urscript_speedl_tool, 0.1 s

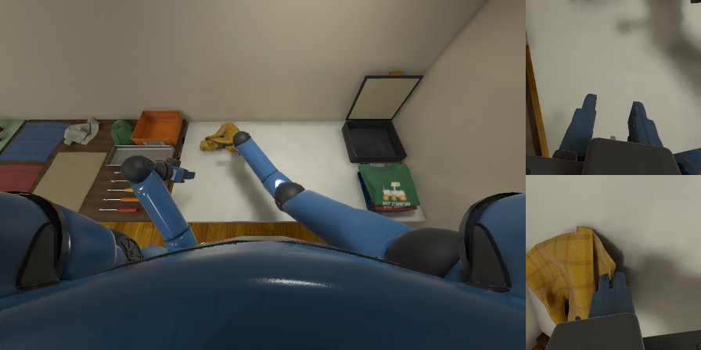R -124 765 555, -18 86 47, 30 50 -81, 2. L -301 616 320, 16 90 41, 94 -1 -34, 37. Base. Head 0 63. Camera 796, 0 89 45, 100 0 0

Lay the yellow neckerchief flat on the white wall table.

speedl(in_tool([0.004, -0.020, -0.053, 0.00, 0.00, 0.00]), a=5) # right
rq_move(255) # right
speedl(in_tool([0.000, 0.000, 0.000, 0.00, 0.00, 0.00]), a=5) # left
rq_move(156) # left
set_base([0.000, 0.000, 0.00])
set_head([0.00, 0.00])
